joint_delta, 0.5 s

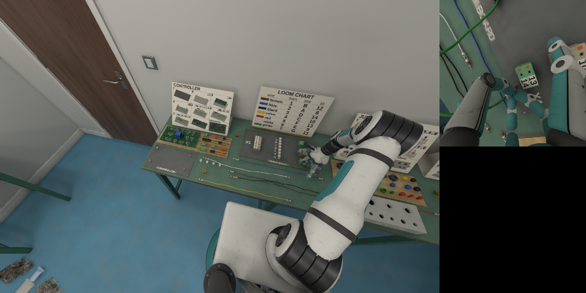R joints 25 59 85 12 47 44, 570 -198 891, -11 21 -97, 19 -95 -23, 2, tips 0 -8 134, 91 -30 144, 6 7 133, -7 8 133, -98 -32 141. Torso joints 827. Base. Camera 11 203 1761, 53 14 -83, 25 -97 0

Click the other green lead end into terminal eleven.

R507496498531494467498t500507494i498501501m496496496r505496496l498499499 B500500500
